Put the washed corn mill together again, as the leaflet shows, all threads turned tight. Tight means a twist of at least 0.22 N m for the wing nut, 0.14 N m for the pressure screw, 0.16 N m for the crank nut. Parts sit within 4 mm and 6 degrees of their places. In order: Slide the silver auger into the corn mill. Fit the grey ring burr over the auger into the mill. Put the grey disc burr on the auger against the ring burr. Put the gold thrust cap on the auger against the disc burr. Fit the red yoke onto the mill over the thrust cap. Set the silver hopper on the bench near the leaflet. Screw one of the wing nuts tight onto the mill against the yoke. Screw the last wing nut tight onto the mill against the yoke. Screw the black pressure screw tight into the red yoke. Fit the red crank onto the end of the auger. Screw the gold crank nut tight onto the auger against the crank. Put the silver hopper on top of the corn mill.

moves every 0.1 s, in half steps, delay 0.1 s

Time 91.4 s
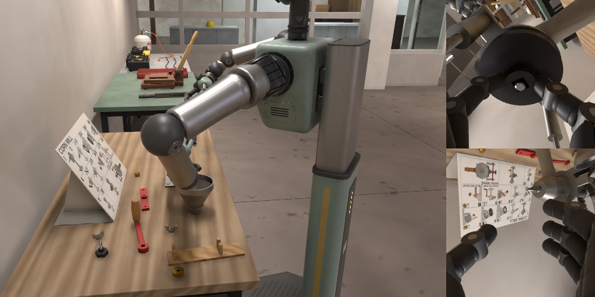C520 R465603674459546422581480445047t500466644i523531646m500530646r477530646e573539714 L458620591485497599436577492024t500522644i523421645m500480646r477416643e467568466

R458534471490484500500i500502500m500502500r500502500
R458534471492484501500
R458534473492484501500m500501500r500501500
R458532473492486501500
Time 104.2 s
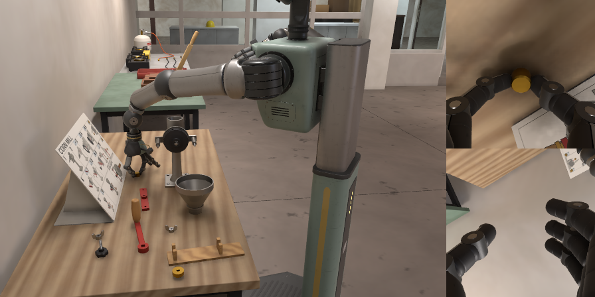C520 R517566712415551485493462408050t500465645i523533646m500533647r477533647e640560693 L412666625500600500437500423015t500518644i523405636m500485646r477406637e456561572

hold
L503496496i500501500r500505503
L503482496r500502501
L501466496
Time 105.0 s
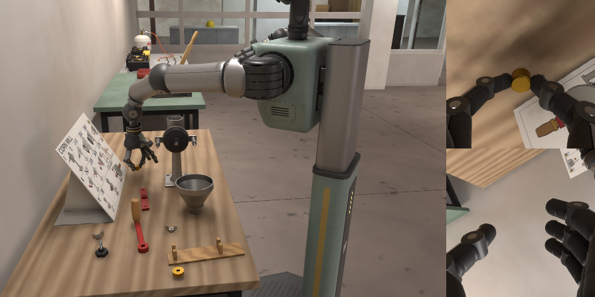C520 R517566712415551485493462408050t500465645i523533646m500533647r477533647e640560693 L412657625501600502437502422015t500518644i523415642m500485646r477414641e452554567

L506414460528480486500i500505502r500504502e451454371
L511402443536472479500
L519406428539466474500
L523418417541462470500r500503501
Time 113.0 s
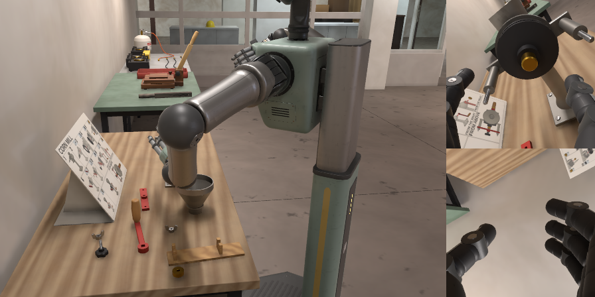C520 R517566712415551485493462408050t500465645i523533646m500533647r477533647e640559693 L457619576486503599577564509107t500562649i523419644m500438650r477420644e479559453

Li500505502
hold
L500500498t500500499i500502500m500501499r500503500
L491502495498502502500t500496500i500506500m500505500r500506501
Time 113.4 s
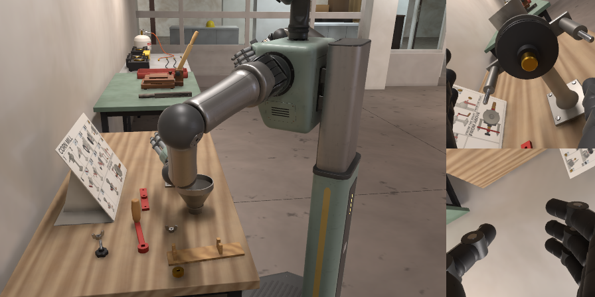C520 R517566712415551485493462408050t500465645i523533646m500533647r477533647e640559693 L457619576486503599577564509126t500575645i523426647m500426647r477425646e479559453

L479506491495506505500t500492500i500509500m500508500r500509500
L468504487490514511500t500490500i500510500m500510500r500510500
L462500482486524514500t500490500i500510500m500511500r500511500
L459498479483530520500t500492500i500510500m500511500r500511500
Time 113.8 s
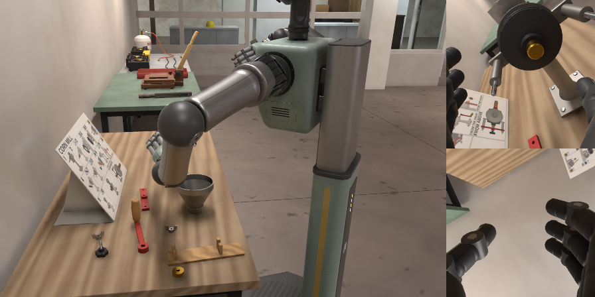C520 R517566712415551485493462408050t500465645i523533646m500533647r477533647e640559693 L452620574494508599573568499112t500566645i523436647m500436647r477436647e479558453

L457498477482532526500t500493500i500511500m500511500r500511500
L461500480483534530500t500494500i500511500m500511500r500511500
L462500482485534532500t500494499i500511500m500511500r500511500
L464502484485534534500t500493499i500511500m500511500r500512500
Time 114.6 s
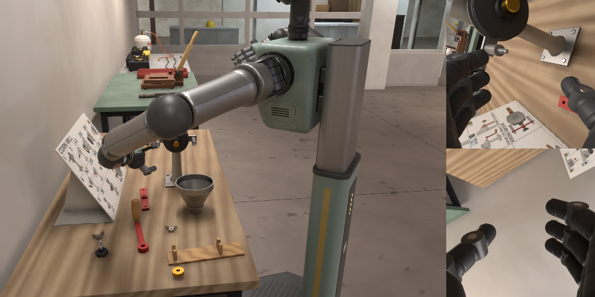C520 R517566712415551486493462408050t500465645i523533646m500533647r477533647e640560693 L436622567530535589524587457070t500550645i523462647m500462647r477463647e472555458

L475510492490532537500t500490500i500505500m500505500r500504500
L479514493490532537500t500490500
L481514493490532539500t500489500r500502500
L481516495488530539500t500497499i500503499m500503499r500503499
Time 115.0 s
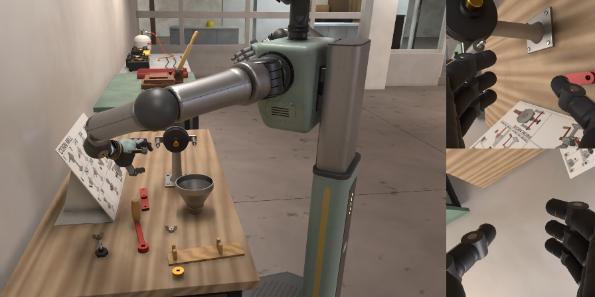C520 R517566712415551486493462408050t500465645i523533646m500533647r477533647e640559693 L431625565538551577488585450054t500539645i523468647m500468647r477468647e464553465

L480518497488530539500t500499500i500501500m500501500r500501500
L484518500488530537500t500498500
L486520500486530536500i500501500m500501500r500501500
L488522502484530538500t500492499i500503499m500504499r500504499e476474535
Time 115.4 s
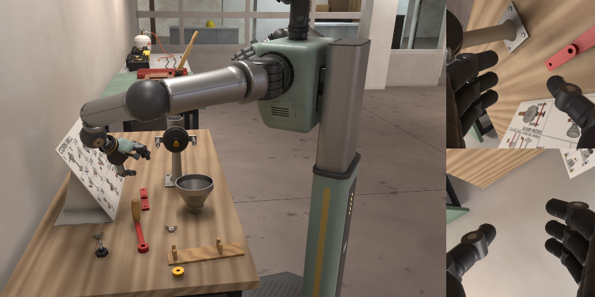C520 R517566712415551486493462408050t500465645i523533646m500533647r477533647e640559693 L427630564538568563453573450049t500536645i523469647m500469647r477469647e458550473

L489522506482530536500t500498500i500499500m500499500r500499500
L493522509480530535500t500499500i500499500m500499500r500499500
L496526512478528535500
L500526516477526533500
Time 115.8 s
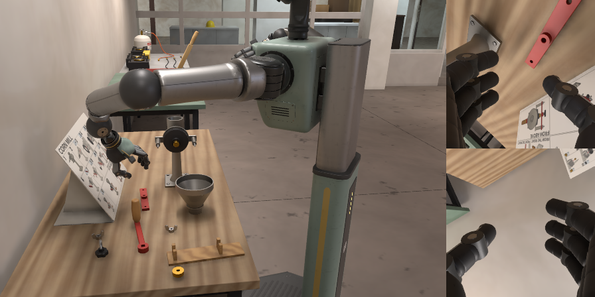C520 R517566712415551486493462408050t500465645i523533646m500533647r477533647e640559693 L424635566529584545425550456045t500532645i523470646m500470647r477470646e453545480

L505526519475528532500
L511526522471526530500
L514526525469524528500
L518528525468522525500
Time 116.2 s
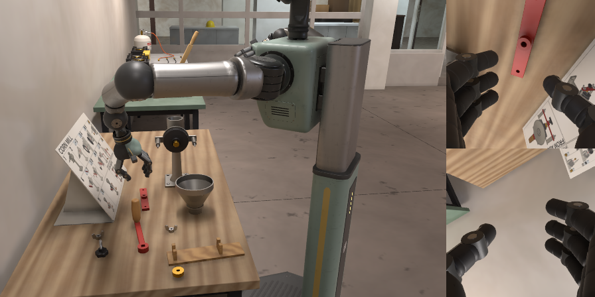C520 R517566712415551486493462408050t500465645i523533646m500533647r477533647e640559693 L425642570515596523409522466045t500533645i523470646m500470647r477469646e448542490

L517528521470518522500e475488585
L512532512477512515500
L505536505485506508500
L502536498
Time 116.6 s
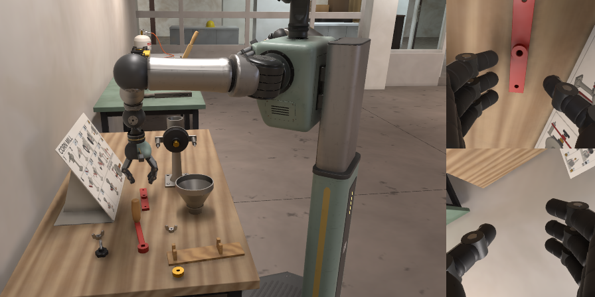C520 R517566712415551485493462408050t500465645i523533646m500533647r477533647e641559693 L428649573503600502403503475045t500533645i523470646m500470647r477469646e443540507

L500530498
L500518498
hold
hold
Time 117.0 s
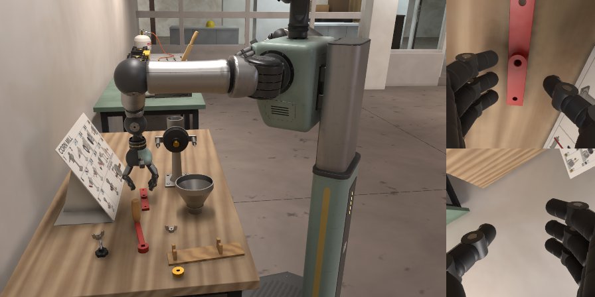C520 R517566712415551485493462408050t500465645i523533646m500533647r477533647e641559693 L428655573502600501403503475045t500533645i523470646m500470647r477469646e442544511

hold
L503506496t500497500i500503500m500503500r500503500
L505516495i500501500m500501500r500501500
L507530493t500490498i500505499m500505499r500505499
L507540493500502502500t500498500i500502500m500502500r500502500
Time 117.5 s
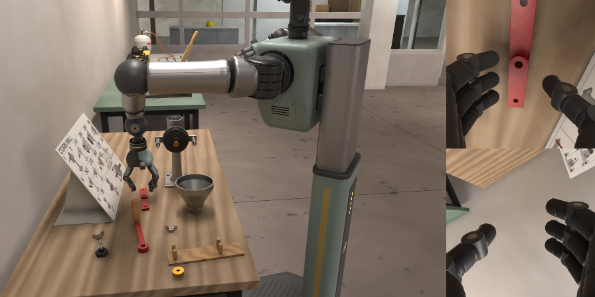C520 R517566712415551485493462408050t500465645i523533646m500533647r477533647e641559693 L428656573502600501403503475043t500531645i523471646m500471647r477471646e442545511

L505538495t500494499i500503500m500503500r500503500
L503530496500500500500t500502501i500500501m500500501r500500501
L502520498
L502512498
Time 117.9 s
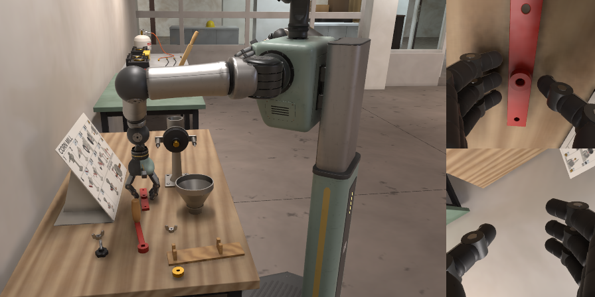C520 R517566712415551485493462408050t500465645i523533646m500533647r477533647e641559693 L429664573502600500403502476035t500526644i523473646m500473646r477473646e442549512

hold
hold
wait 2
L500500500t500500501i500502500m500503500r500502500
Lt500496501i500506500m500506500r500505500
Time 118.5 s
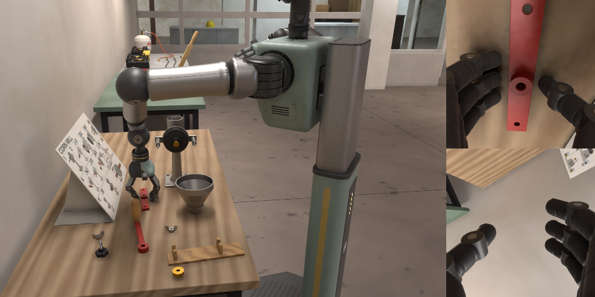C520 R517566712415551485493462408050t500465645i523533646m500533647r477533647e641559693 L429665573502600500403502476037t500527645i523473647m500473647r477473647e441550513

Lr500505500
Lt500495500i500506500m500506500r500505500
Lt500494500i500506500m500506500r500506500
Lt500494500i500506500m500506500r500505500
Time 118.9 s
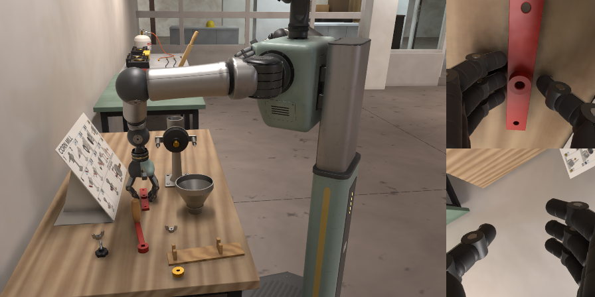C520 R517566712415551485493462408050t500465645i523533646m500533647r477533647e641559693 L429665573501600500403501476029t500525645i523478647m500478647r477477647e441550513

Lt500494500i500500499m500501500r500506500
Lt500499500r500506500
Lt500497499i500502499m500503499r500501499
Lt500489496i500507499m500507498r500505498
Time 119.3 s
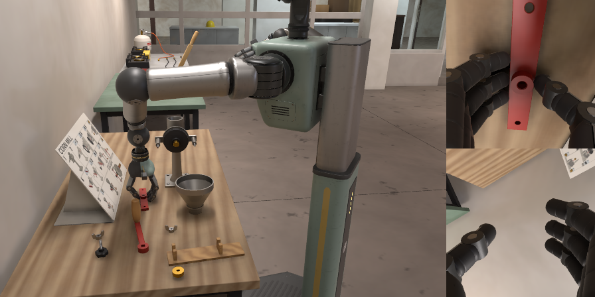C520 R517566712415551485493462408050t500465645i523533646m500533647r477533647e641559693 L429665573501600500403501476024t500523646i523480646m500481647r477482647e441550513

Lt500481492i500511497m500511496r500508496
Lt500475489i500513496m500513495r500512495
Lt500476490r500511496
Lt500477490m500512496
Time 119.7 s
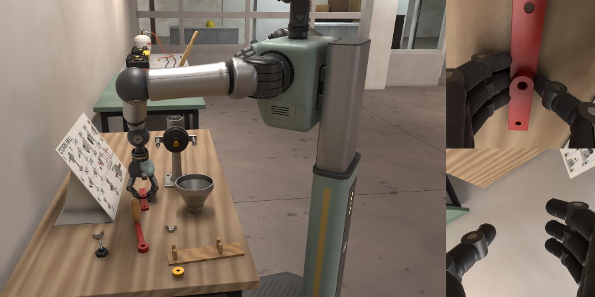C520 R517566712415551485493462408050t500465645i523533646m500533647r477533647e641559693 L429665573502600500403502476020t500521645i523483646m500483647r477483646e441550513

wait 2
L502486498
L502468498e499480496
L500454498506496499500e501472478
L503448496512492498500
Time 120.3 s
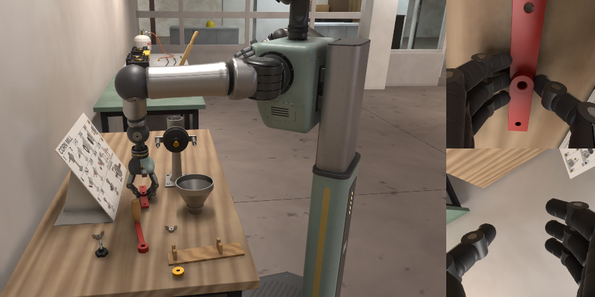C520 R517566712415551485493462408050t500465645i523533646m500533647r477533647e640560693 L429662573502600501403502476020t500521645i523483646m500483647r477483646e441548512

L501446494525486498500
L502450488537478494500
L500448484546470491500
L501448480549466487500
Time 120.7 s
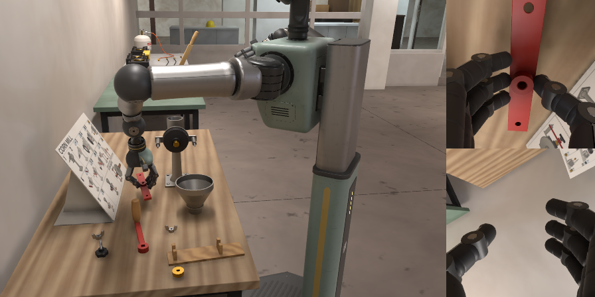C520 R517566712415551485493462408050t500465645i523533646m500533647r477533647e640560693 L429650572504597522407512464020t500521645i523483646m500483647r477483646e445545496

L505450479551466486500
L507454481551466484500
L509456481550466479500
L513458482548466477500
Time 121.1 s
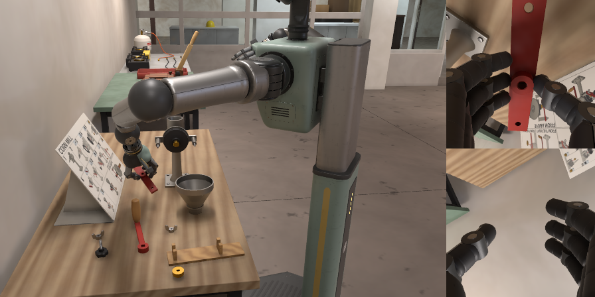C520 R517565712415551485493462408050t500465645i523533646m500533647r477533647e640559693 L430640569504582557422539451020t500521645i523483646m500483647r477483646e460549469

L519458481548466475500
L523460481546468475500
L530462487547470473500
L538464490547470469500
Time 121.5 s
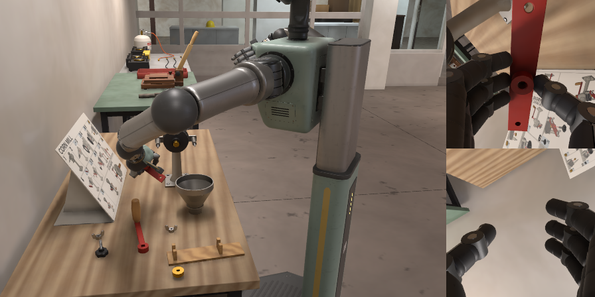C520 R517565712415551485493462408050t500465645i523533646m500533647r477533647e640559693 L434631566500556583445569453020t500521645i523483646m500483647r477483646e475551455

L544466493547472469500
L551468496548474467500
L563472498548478465500
L573474499548482467500
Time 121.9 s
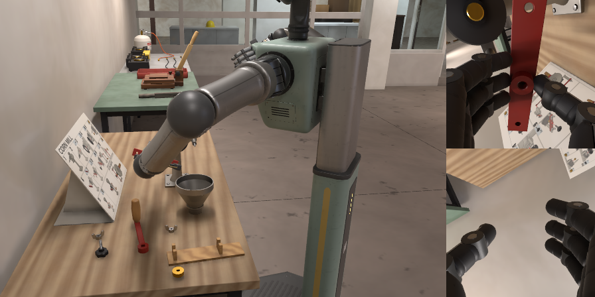C520 R517565712415551485493462408050t500465645i523533646m500533647r477533647e640559693 L444624565491526596475593472020t500521645i523483646m500483647r477483646e485551449

L576480504541488472500t500478491i500513496
L569486509532492477500
L547492522523496483500
L523496534513498492500
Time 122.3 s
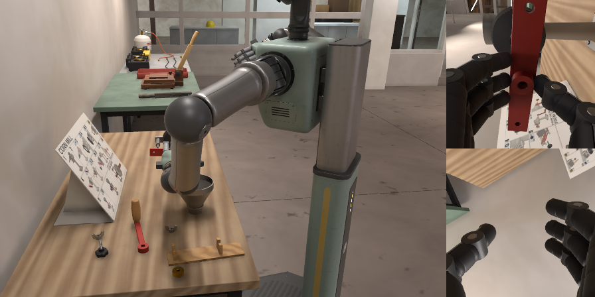C520 R517565712415551485493462408050t500465645i523533646m500533647r477533647e640559693 L459620566486502599497600497020t500521645i523483646m500483647r477483646e483554450

L506498537e477526521
L499496532e486518514
L499498518500502500500e493508505
hold
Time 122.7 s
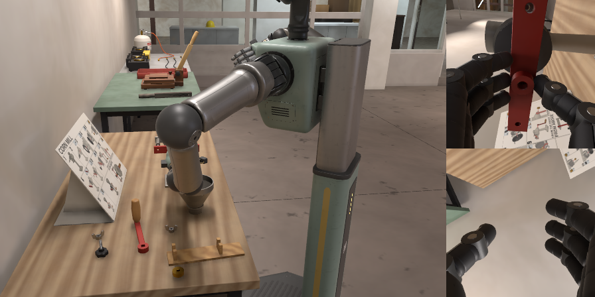C520 R517566712415551485493462408050t500465645i523533646m500533647r477533647e640559693 L460620573485499599499600501020t500521645i523483646m500483647r477483646e478560454

L500498498500500500500
hold
hold
L502496502500496500500
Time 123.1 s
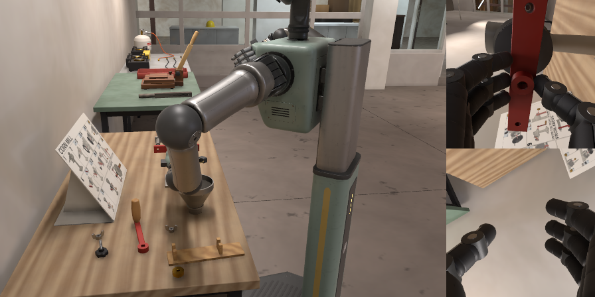C520 R517565712415551485493462408050t500465645i523533646m500533647r477533647e640559693 L460620574486499599499600501020t500521645i523483646m500483647r477483646e477560454

L501496504498492500500
L501496506498492500500
L501496508498492500500
L500498510i500513495
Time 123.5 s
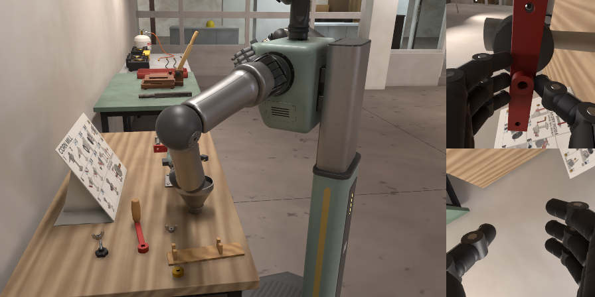C520 R517566712415551485493462408050t500465645i523533646m500533647r477533647e640559693 L460619575481500598500600500020t500521645i523483646m500483647r477483646e477560454

L499498506
L500498502
hold
hold
L500498502
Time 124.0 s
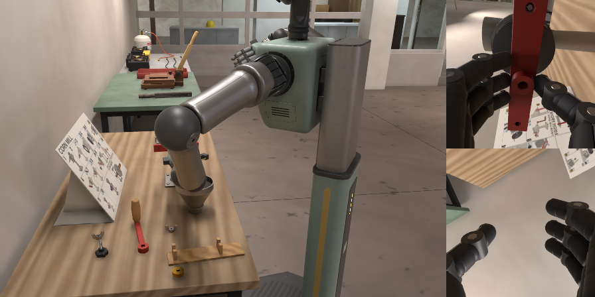C520 R517566712415551485493462408050t500465645i523533646m500533647r477533647e640559693 L460619576479501598500600499020t500521645i523483646m500483647r477483646e477561455

L499498506
L498498510
L500498514
L500498516
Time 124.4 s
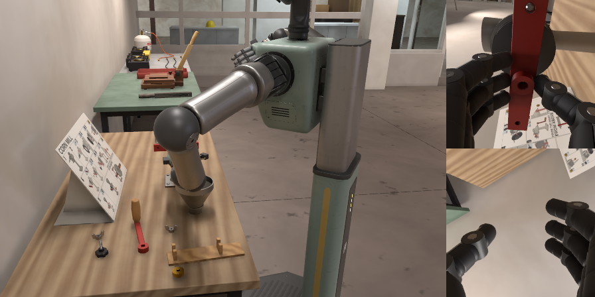C520 R517566712415551485493462408050t500465645i523533646m500533647r477533647e640559693 L460619578480501598500600499020t500521645i523484646m500483647r477483646e476562456

L498498516
L498496512
L501496508
hold
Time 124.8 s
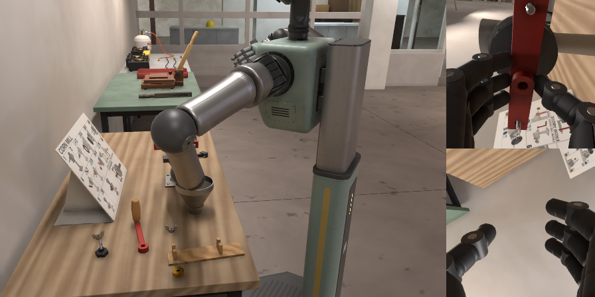C520 R517566712415551485493462408050t500465645i523533646m500533647r477533647e640559693 L459619581480501598500600499020t500521645i523484646m500483647r477483646e474563458

hold
hold
L502498500t500489496i500507497m500506498r500505498
Lt500499500i500501500m500500501r500500501
Lt500501500i500499500m500499500r500499500
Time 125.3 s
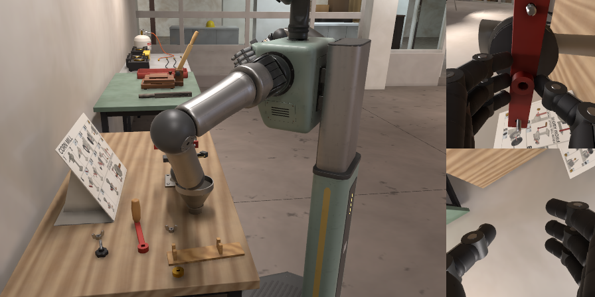C520 R517566712415551485493462408050t500465645i523533646m500533647r477533647e640559693 L459619582480501598500600499021t500522645i523484646m500483647r477483646e474564458

Lm500499500
Lt500500499i500499500m500499499r500498499
Li500498500m500498500r500498500
Lt500503499i500495500m500494500r500494500
Lt500506499i500491500m500491500r500492500
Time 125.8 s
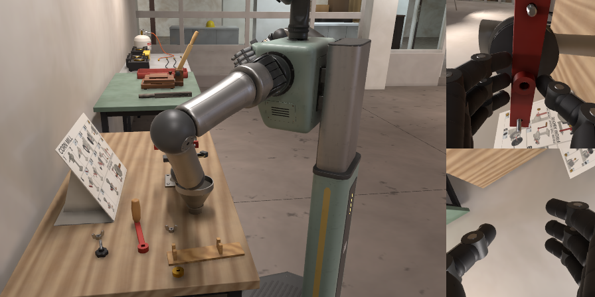C520 R517566712415551485493462408050t500465645i523533646m500533647r477533647e640559693 L459619582479500598500600499025t500525645i523482646m500482646r477482646e474564458

Lt500507500
L500500498t500504500r500495500
Lt500500501
Lt500498500
